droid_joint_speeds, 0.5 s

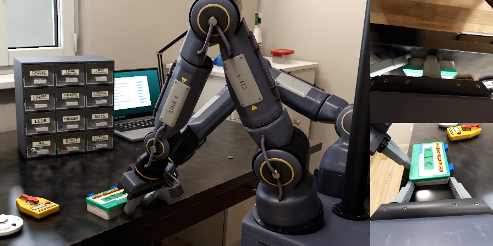R joints -12 75 30 84 43 13 66, 440 278 16, -1 86 -50, 100 1 0, 81. L joints 22 15 -9 133 -14 -3 -20, 384 344 18, 47 0 -88, -1 100 0, 0. Torso joints 402. Camera -430 1077 516, 64 -73 -25, -74 -67 4

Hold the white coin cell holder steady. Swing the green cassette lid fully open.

[0.00, 0.00, 0.00, 0.00, 0.00, 0.00, 0.00, 0.31, -0.16, -0.19, -0.07, -0.04, 0.01, 0.24, 0.04, 1.00, 0.000]
